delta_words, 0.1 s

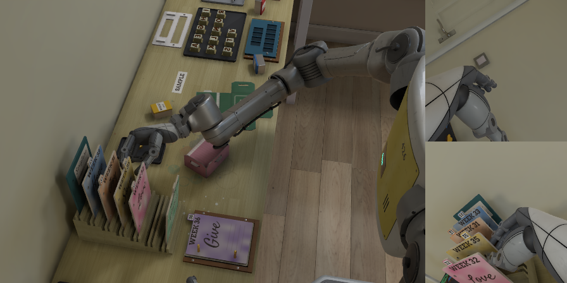R -181 1025 793, -31 27 -91, -94 3 33, 12, tips 16 36 134, 25 65 135, 7 64 135, -11 43 72. L -67 806 351, -67 -12 73, 74 2 68, 104, tips 9 10 133, 25 -112 135, 6 -113 135, -11 -113 131. Base. Camera 1176, 1 76 65, 100 -1 0

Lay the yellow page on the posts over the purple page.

R near 3 open 1t500500500i499500500m500500500r500500500 L right 0 tipaway 0 B500500500
